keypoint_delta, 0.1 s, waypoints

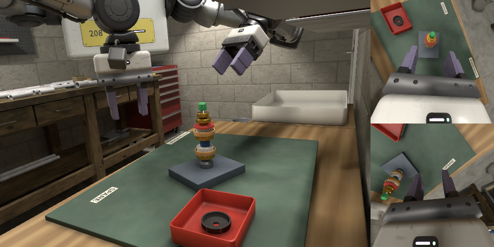R -114 91 493, 0 100 0, -94 0 -35, 42. L 101 35 654, -61 71 -36, -50 0 87, 60. Base. Camera 306, -2 25 97, 100 8 0

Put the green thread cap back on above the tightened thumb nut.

R500500500499500500499500499 L504496502499500500500501500 B501499500
